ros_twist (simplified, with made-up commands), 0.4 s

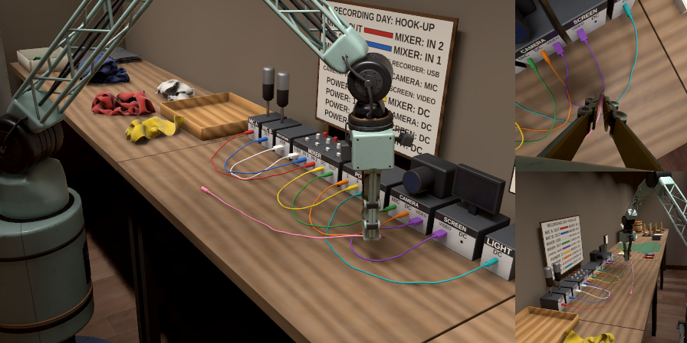R 724 -477 82, 8 -4 -100, -42 -91 0, 10. Base. Camera 106 -1404 686, 33 86 -40, 94 -35 1

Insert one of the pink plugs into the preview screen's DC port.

twist: {linear: {x: 0.168, y: -0.081, z: -0.007}, angular: {x: 0.00, y: 0.01, z: 0.70}}
gripper: {position: 0.005}
cmd_vel: {linear: {x: 0.000, y: 0.000}, angular: {z: 0.000}}
